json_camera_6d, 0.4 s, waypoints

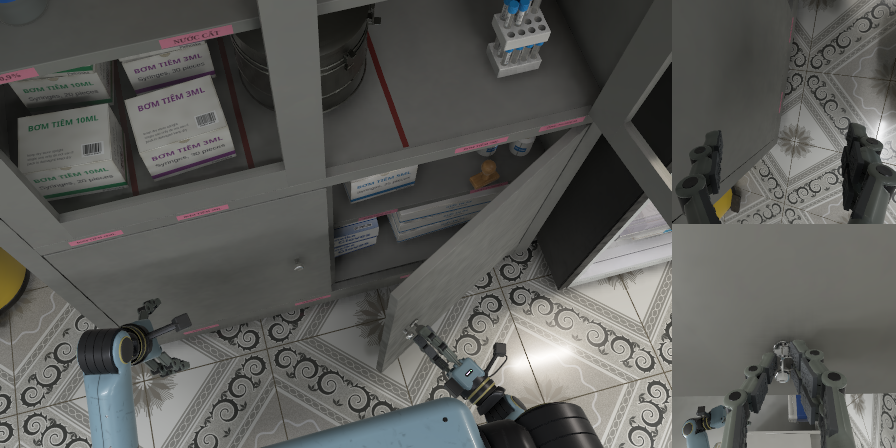R 182 228 1456, -68 -67 30, 2 39 92, 15. L -313 207 1302, 19 5 98, 36 93 -11, 104. Camera 1787, -1 -40 -91
{"right": {"position": [0.182, 0.228, 1.456], "rotation": [0.732, -0.634, 0.250, 0.024, 0.391, 0.920], "gripper": 0.015}, "left": {"position": [-0.313, 0.207, 1.302], "rotation": [0.916, -0.370, -0.156, 0.356, 0.928, -0.114], "gripper": 0.104}}

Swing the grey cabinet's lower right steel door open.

{"right": {"position": [0.196, 0.242, 1.450], "rotation": [0.732, -0.634, 0.249, 0.026, 0.391, 0.920], "gripper": 0.015}, "left": {"position": [-0.313, 0.207, 1.302], "rotation": [0.916, -0.370, -0.156, 0.356, 0.928, -0.112], "gripper": 0.104}}
